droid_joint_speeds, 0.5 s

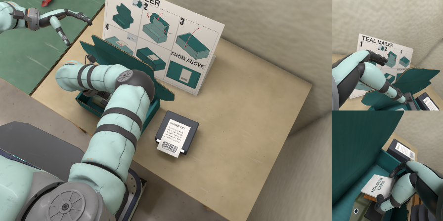R joints 75 7 -108 77 106 -111 -128, 379 -43 95, 26 3 -96, -11 -99 -6, 32, tips 13 9 94, 13 69 93, 5 37 53. L joints 23 45 -32 99 109 -38 39, 463 102 278, -17 -93 -32, -99 15 8, 81, tips 13 10 103, 18 -89 104, 3 -89 105. Torso joints 408. Camera 105 -354 1050, 30 13 -95, 42 -91 1

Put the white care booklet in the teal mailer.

[-0.18, -0.10, -0.03, -0.26, -0.18, 0.10, -0.14, 0.80, 0.000, 0.000, 0.000, 0.000, 0.000, 0.000, 0.000, 0.000, 0.000, 0.00, 0.00, 0.00, 0.00, 0.00, 0.00, 0.00, 0.00, 0.000, 0.000, 0.000, 0.000, 0.000, 0.000, 0.000, 0.000, 0.000, 0.000]
